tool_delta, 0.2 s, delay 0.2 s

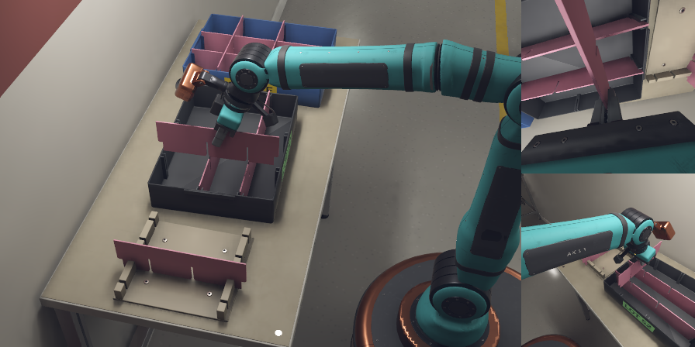R -96 1000 1153, -37 93 6, -19 -1 -98, 2. Camera 1155, 0 69 72, 100 0 0

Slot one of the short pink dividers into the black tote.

R502486503500501499498
